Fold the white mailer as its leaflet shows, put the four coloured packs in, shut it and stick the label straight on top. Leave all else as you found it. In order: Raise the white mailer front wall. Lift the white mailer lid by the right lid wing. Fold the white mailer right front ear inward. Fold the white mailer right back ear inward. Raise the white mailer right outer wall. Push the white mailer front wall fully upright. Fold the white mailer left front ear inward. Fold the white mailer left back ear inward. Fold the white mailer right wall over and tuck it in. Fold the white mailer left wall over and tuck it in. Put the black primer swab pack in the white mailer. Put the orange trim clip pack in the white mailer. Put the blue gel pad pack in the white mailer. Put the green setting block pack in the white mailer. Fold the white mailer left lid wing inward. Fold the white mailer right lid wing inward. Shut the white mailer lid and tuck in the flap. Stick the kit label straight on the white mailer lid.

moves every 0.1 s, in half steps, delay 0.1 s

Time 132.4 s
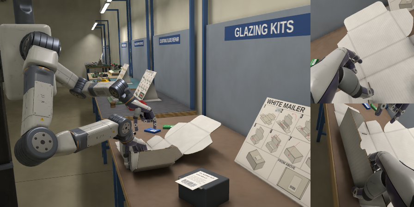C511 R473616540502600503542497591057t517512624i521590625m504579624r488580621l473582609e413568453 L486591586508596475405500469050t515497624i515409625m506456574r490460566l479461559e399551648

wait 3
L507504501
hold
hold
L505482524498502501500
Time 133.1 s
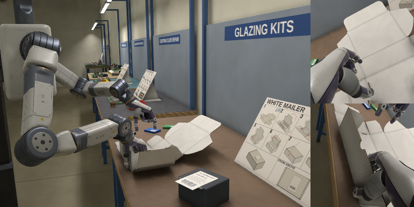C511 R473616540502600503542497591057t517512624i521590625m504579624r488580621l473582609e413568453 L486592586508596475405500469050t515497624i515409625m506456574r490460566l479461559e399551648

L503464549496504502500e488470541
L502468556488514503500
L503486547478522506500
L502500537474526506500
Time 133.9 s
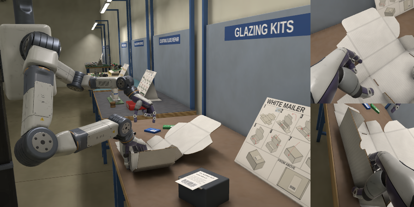C511 R473616540502600503542497591057t517512624i521590625m504579624r488580621l473582609e413568453 L485586600494587452400491497050t515497624i515409625m506456574r490460566l479461559e391543661

L503512525473526504500
L502512523473526504500
L501512522474526506500
L502512523474528506500
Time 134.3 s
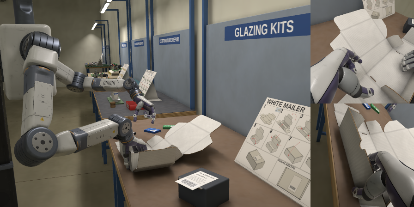C511 R473616540502600503542497591057t517512624i521590625m504579624r488580621l473582609e413568453 L484588604481576438402489518050t515497624i515409625m506456574r490460566l479461559e390544661

L502512523474528506500
L503512521473526504500
L503512521475524503500
L503508512484516503500
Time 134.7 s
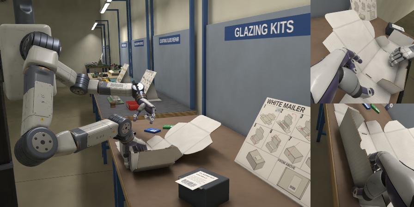C511 R473616540502600503542497591057t517512624i521590625m504579624r488580621l473582609e413568453 L482589609465562430408492538050t515497624i515409625m506456574r490460566l479461559e396546655

L504504505
hold
hold
hold
Lt516491501i501491498m500500505r500500501
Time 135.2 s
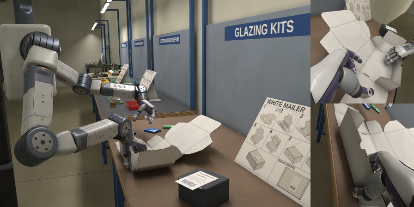C511 R473616540502600503542497591057t517512624i521590625m504579624r488580621l473582609e413568453 L482589610461559429410493543050t515497624i515409625m506456574r490460566l479461559e401546651

Lt544467494i504475493m498489531r500502514l500502505
Lt556441478i507464486m497446551r496476546l496494528
Lt538425460i508464480m498403529r492425548l488460544
Lt500428454i507476483m500403494r492396513l476426526
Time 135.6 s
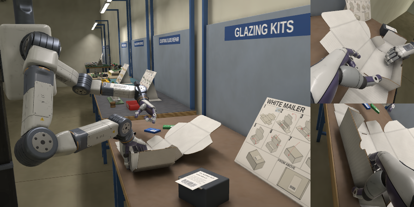C511 R473616540502600503542497591057t517512624i521590625m504579624r488580621l473582609e413568453 L482589610461559429410493543039t558469620i519386619m504445608r490461586l482461568e401546651

Lt484454469i505487489r496419485l481427500
Lt483479486i503491492m501482488l496456485
Lt492493496i501494494m500494495r500490491l501487490
Lt495498500m500498498r500497497l502494494
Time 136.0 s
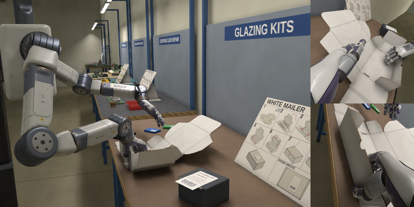C511 R473616540502600503542497591057t517512624i521590625m504579624r488580621l473582609e413568453 L482589610462559429410493543030t561399575i526360601m504349604r482358600l458384592e401546651

Lt507507505i498504504m500507505r500500501l501495495
Lt519533522i494514513m499546521r501520515l502504504
Lt511564540i491527520m500591505r504572519l507541518
Lt476588545i491529518m502595467r507599486l516576500
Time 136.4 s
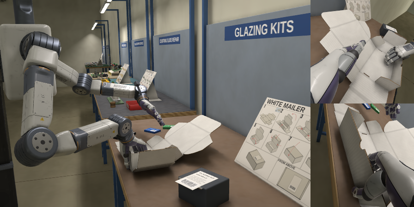C511 R473616540502600503542497591057t517512624i521590625m504579624r488580621l473582609e413568453 L482589610462559429410493543028t566406581i524364606m504362615r482359602l460379588e401546651

Lt442584529i495521511m503559450r507578451l517571468
Lt451555511m502519464r504534451l505541458
Lt469528498
Lt490511497m500501497r500500494l504500493
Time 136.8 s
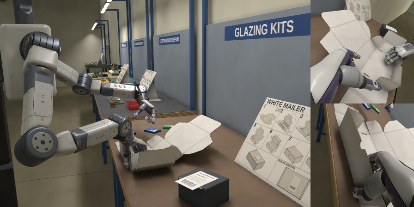C511 R473616540502600503542497591057t517512624i521590625m504579624r488580621l473582609e413568453 L482589610462559429410493543062t527502626i516393623m506456578r490460573l475462570e401546651

L506504499501502497500t494501499i500501500r500500498l502499496
L512508501507502486500t497499500i500503501m500500499
L517512503512502474500t498496501i500504501
L520514504514502469500t499497501i499504502
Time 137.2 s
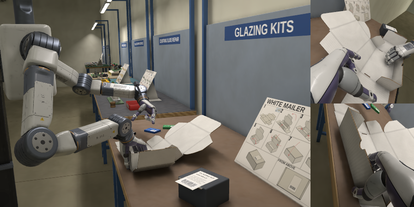C511 R473616540502600503542497591057t517512624i521590625m504579624r488580621l473582609e413568453 L483590610464562430410496544069t516510624i516395624m506457575r490460566l478461560e400546651

L520516504514504469500t499495501i499506501e485506505
L520516504515504466500t500490502i500511502m500500499r500500499e486506507
L520516504515502466500t500496500i500503500m500500499r500499500
L517516503515502466500t500498499m501500500r500499500
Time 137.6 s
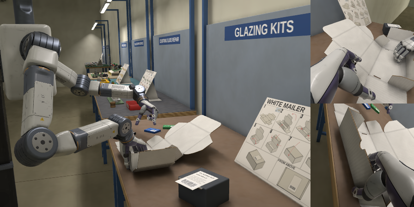C511 R473616540502600503542497591057t517512624i521590625m504579624r488580621l473582609e413568453 L487593611479576438412513546058t515504625i515406627m506456574r490460566l478460559e397548652

L516516501515502466500t500500499i500499498m500500501r500500501
L517516503513504467500t500497500
L517516503514504469500t500495501i500497500m499500500r500501500
L519516502516502468500t500480500i500511501m500500497r500500497l501500498
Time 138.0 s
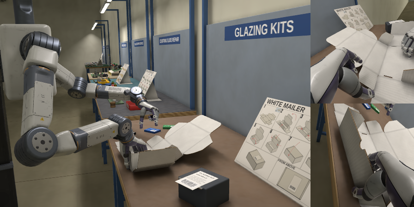C511 R473616540502600503542497591057t517512624i521590625m504579624r488580621l473582609e413568453 L490596612498585447419529550053t515501624i515409627m506457575r490460567l478460559e393551652

L517518503515502466500t500497499i500502498m500500499r500500499l500501500
L517518503513504467500t500501498i500506493m500500501
L517518503513504467500t500504493i500503487r500500501l500500501
L519518502515502466500t500499493i500502492m500500501r500500501
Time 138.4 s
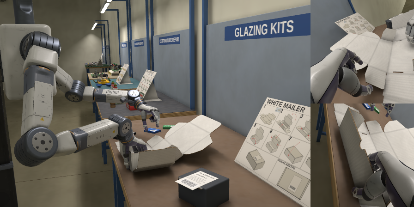C511 R473616540502600503542497591057t517512624i521590625m504579624r488580621l473582609e413568453 L493599613518588456429542556043t515493624i515414624m506457573r490460565l478461559e390556650

L519518502516502468500t500495490i500503492
L519522502514502469500t500495491i500503493e490520483
L519526502514502469500t500495491i500504492e494520478
L518540496510502475500t501495493i501503495
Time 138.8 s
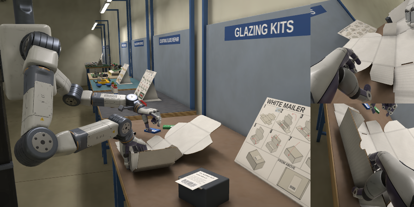C511 R473616540502600503542497591057t517512624i521590625m504579624r488580621l473582609e413568453 L497602613539585465442552562036t515489614i515419612m506457575r490460566l479461559e388560647

L516550488507502481500t500494499i501505500m500500499r500500499
L517550479504502489500t500498498i500501500m500500499r499500500
L517542474t500494498i500506498m500500499r500500499l500500499
L517524470503500501500t500501498i500499499m500500501r500500501l501500500
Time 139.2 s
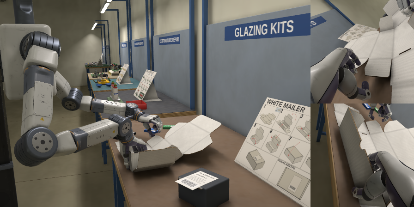C511 R473616540502600503542497591057t517512624i521590625m504579624r488580621l473582609e413568453 L500610611551580469451556566028t516483609i516424609m506457574r490460566l479461559e389565639

L512506465504498500500m500500501
L498486468511496499500l500500501
L485472472514494498500
L479466470514494496500e459498544
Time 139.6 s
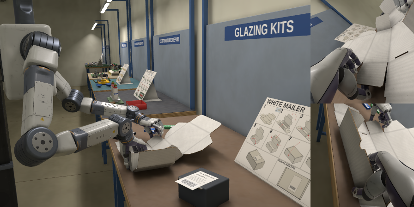C511 R473616540502600503542497591057t517512624i521590625m504579624r488580621l473582609e413568453 L501612605552581473450554568028t516483607i516423607m506457575r490460566l479461559e389566636

L481466465511496495500t500499500i500501500r500500499e471492538
L488470457t501499500
L494478454503498501500
L501490469t501499499
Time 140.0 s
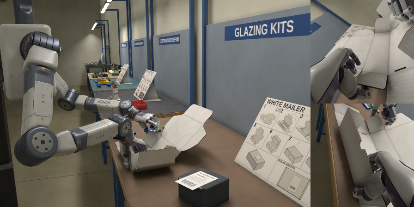C511 R473616540502600503542497591057t517512624i521590625m504579624r488580621l473582609e413567453 L497604598555581482450550570028t516483607i516424607m506457575r490460566l478461560e382565644

Lt501499499
hold
hold
L507498481498502496500
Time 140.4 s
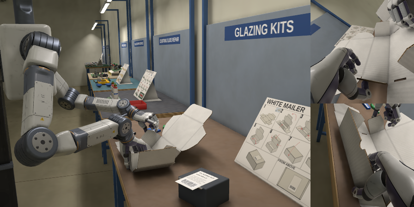C511 R473616540502600503542497591057t517512624i521590625m504579624r488580621l473582609e413568453 L496602594555582482449549570027t517482606i516424607m506457575r490460566l478461560e383564645

L510494464496504495500
L519496456490504502500
L527506459487504510500t499500500
L535514461491502518500
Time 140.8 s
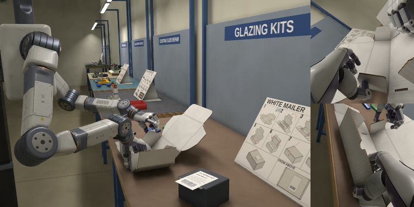C511 R473616540502600503542497591057t517512624i521590625m504579624r488580621l473582609e413568453 L497601588555581478451552570027t517482606i516424607m506457575r490460566l478461560e385565641

L537522467495500522500
L537528471500496524500
L535534477505496524500
L533536485507496523500
